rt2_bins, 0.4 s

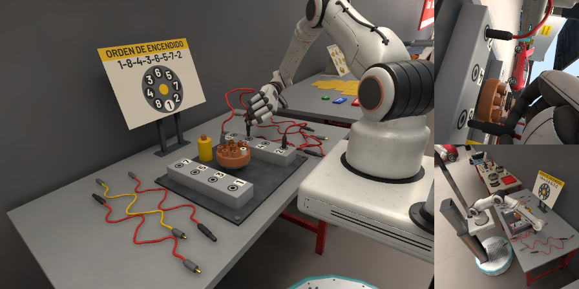R 565 -164 954, 55 69 -48, -75 65 8, 0, tips 24 52 153, 26 82 155, 9 64 89, -14 60 80, -31 59 72. Base. Camera -5 645 1328, 61 -67 -43, -76 -64 -7

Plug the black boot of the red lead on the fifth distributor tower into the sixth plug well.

0 127 128 119 130 128 128 255 128 128 128 128 128 128 128 128 128 128 128 128 128 128 128 128 128 128
